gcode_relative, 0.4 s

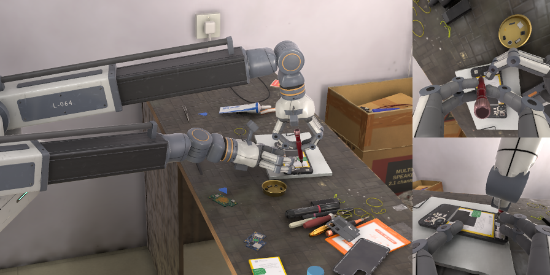R 690 472 30, 83 48 -26, 53 -83 14, 60, tips 0 -39 137, 12 38 139, -12 38 139. L 723 454 73, 16 7 -98, -98 -11 -17, 8, tips 0 13 130, 12 -12 131, -12 -12 131. Camera 944 -1046 875, -26 85 -46, 95 30 1

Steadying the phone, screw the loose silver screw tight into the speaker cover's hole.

T1 G91 G1 X-0.2 Y0.1 Z1.2 A0.0 B0.0 C0.0 S60.6
T2 G91 G1 X-0.3 Y-0.2 Z2.2 A-7.6 B0.1 C45.2 S7.5
